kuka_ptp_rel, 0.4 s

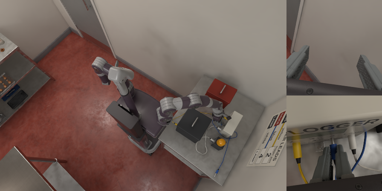R joints 43 7 73 59 133 -36 82, 313 -557 51, -13 -47 -87, -99 0 15, 12. L joints 102 0 53 125 -71 -75 -161, 204 490 178, 83 50 -26, 56 -78 28, 94. Torso joints 695. Base. Camera -251 -379 1451, 26 31 -91, 60 -79 -10

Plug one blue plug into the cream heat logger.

R: PTP_REL {A1 1.52, A2 2.67, A3 -2.01, A4 -1.50, A5 0.65, A6 0.19, A7 -2.20}
R: GRIP(0.0)
SET_base({forward 0.0, left 0.3, turn_left 0.03})
